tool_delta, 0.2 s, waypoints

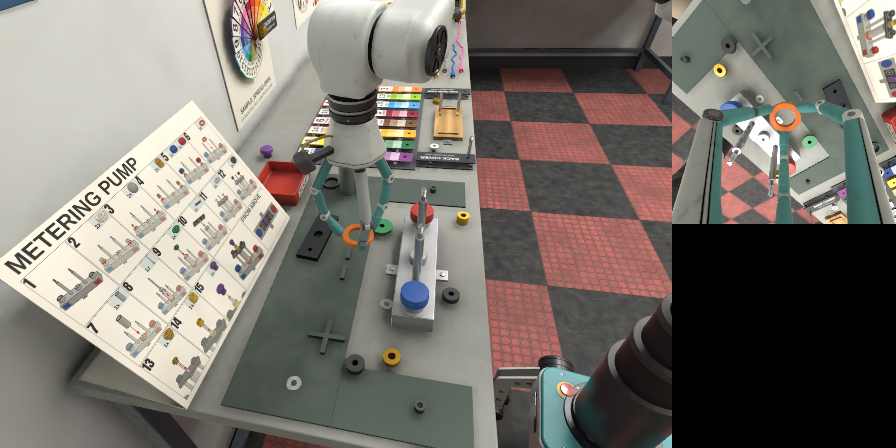R 3 427 458, -1 100 0, -17 0 99, 44, tips 0 -26 199, 26 15 199, -26 15 199. Base. Camera 550, -5 66 75, 100 7 0

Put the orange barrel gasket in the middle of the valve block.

R451500451500499490486t500510498i486492497m514492497 B500500500
